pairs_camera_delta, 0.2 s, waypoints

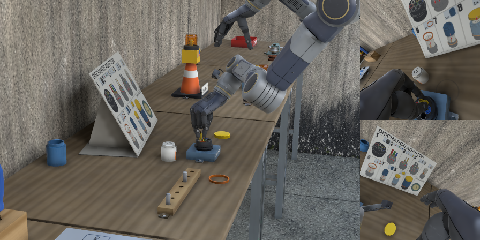R 177 -250 1991, -1 96 27, -90 -13 41, 96, tips 15 -12 123, 21 106 124, 4 106 125, -13 107 122, -28 104 102. L 66 41 1900, -5 96 28, 91 -7 42, 0, tips 15 -37 125, 16 -56 127, 6 -44 66, -10 -42 59, -22 -41 54. Base. Camera 1494, 1 -96 -27

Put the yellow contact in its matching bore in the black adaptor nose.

R: position x=+0 y=+0 z=+0 rotation rx=+0.1 ry=+0.0 rz=+0.0 | L: position x=+0 y=+0 z=+0 grip=+10 thumb thumb_x=+0 thumb_y=+10 thumb_z=-1 index index_x=-1 index_y=-9 index_z=-1 middle middle_x=+0 middle_y=+1 middle_z=+3 ring ring_x=+0 ring_y=+0 ring_z=+2 little little_x=+1 little_y=+1 little_z=+1 | base forward=+0 left=+0 turn_left=+0.0
